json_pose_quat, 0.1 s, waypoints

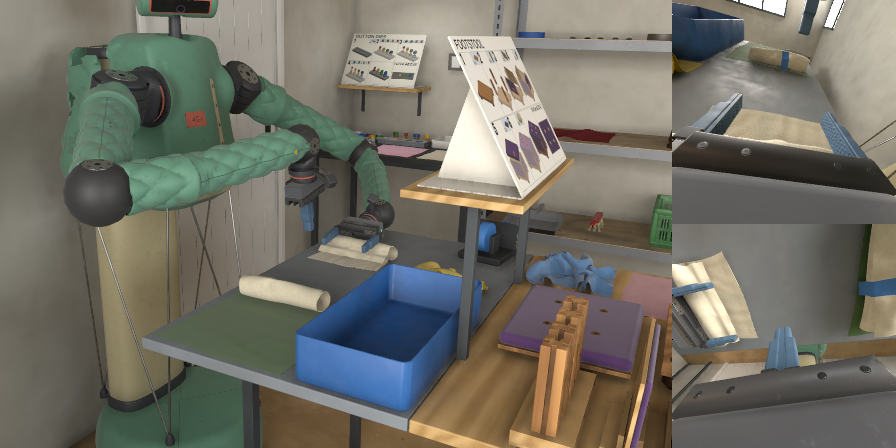R 554 -119 933, 0 17 -98, 0 -98 -17, 0. L 574 39 843, -4 -99 -16, -100 4 0, 110. Base. Camera 1311 -1423 1385, -44 85 -28, 88 47 2
{"right": {"position": [0.554, -0.119, 0.933], "rotation": [0.087, -0.996, 0.001, -0.001], "gripper": 0.000}, "left": {"position": [0.574, 0.039, 0.843], "rotation": [0.468, 0.528, -0.547, 0.451], "gripper": 0.110}, "base": [0.000, 0.000, 0.000]}

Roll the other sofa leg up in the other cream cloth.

{"right": {"position": [0.554, -0.119, 0.932], "rotation": [0.091, -0.996, 0.000, -0.002]}, "left": {"position": [0.576, 0.057, 0.843], "rotation": [0.466, 0.531, -0.546, 0.451], "gripper": 0.109}}
